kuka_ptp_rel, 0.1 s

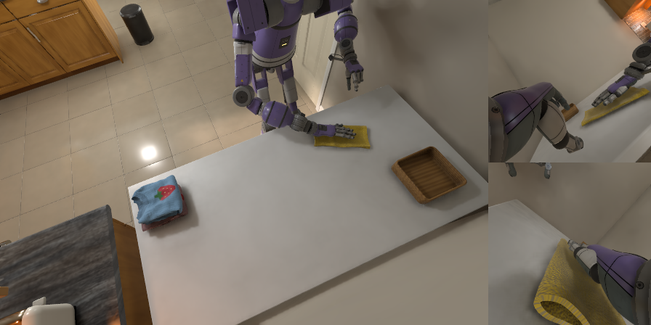R joints 51 23 -61 79 73 -16 -43, 502 57 774, 30 36 -88, 43 78 46, 30, tips 55 104 74, 26 144 97, 4 153 102, -18 145 97. L joints -31 45 4 132 -80 -13 113, 341 237 902, 65 -17 -74, -72 20 -67, 41, tips 15 -8 125, 15 -85 126, 6 -44 74, -10 -40 66. Torso joints 467. Base. Camera 991 -527 1833, -46 10 -88, 38 92 -9

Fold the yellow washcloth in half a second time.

L: GRIP(44.6)
L: SET_thumb({thumb_x -0.3, thumb_y 3.4, thumb_z 0.0})
L: SET_index({index_x 1.0, index_y -3.0, index_z 0.0})
L: SET_middle({middle_x 0.0, middle_y 0.0, middle_z 6.9})
L: SET_ring({ring_x 0.0, ring_y 1.0, ring_z 1.9})
